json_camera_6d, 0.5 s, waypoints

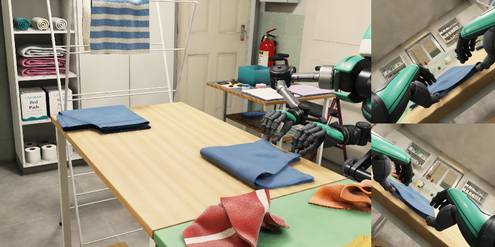R 302 43 1412, -57 74 -37, -40 -63 -66, 30, tips 14 24 124, 21 70 125, 4 70 125, -13 70 121, -28 72 109. L 361 75 1304, -78 63 -4, 56 72 41, 30, tips 15 -24 124, 21 -69 125, 4 -70 125, -13 -70 122, -28 -72 109. Base. Camera 478, 3 -96 -29
{"right": {"position": [0.302, 0.043, 1.412], "rotation": [0.722, 0.232, -0.652, -0.395, -0.635, -0.664], "gripper": 0.030, "thumb": [0.014, 0.024, 0.124], "index": [0.021, 0.070, 0.125], "middle": [0.004, 0.070, 0.125], "ring": [-0.013, 0.070, 0.121], "little": [-0.028, 0.072, 0.109]}, "left": {"position": [0.361, 0.075, 1.304], "rotation": [-0.284, -0.292, 0.913, 0.559, 0.723, 0.405], "gripper": 0.030, "thumb": [0.015, -0.024, 0.124], "index": [0.021, -0.069, 0.125], "middle": [0.004, -0.070, 0.125], "ring": [-0.013, -0.070, 0.122], "little": [-0.028, -0.072, 0.109]}, "base": [0.000, 0.000, 0.000]}

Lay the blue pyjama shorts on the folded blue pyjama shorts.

{"right": {"position": [0.313, 0.009, 1.407], "rotation": [0.722, 0.232, -0.651, -0.396, -0.633, -0.665], "gripper": 0.030, "thumb": [0.015, 0.025, 0.124], "index": [0.021, 0.069, 0.125], "middle": [0.004, 0.070, 0.125], "ring": [-0.013, 0.069, 0.121], "little": [-0.028, 0.072, 0.109]}, "left": {"position": [0.373, 0.042, 1.299], "rotation": [-0.284, -0.291, 0.913, 0.560, 0.723, 0.405], "gripper": 0.030, "thumb": [0.015, -0.025, 0.124], "index": [0.021, -0.069, 0.125], "middle": [0.004, -0.069, 0.125], "ring": [-0.013, -0.069, 0.122], "little": [-0.028, -0.071, 0.109]}, "base": [0.000, 0.000, 0.000]}
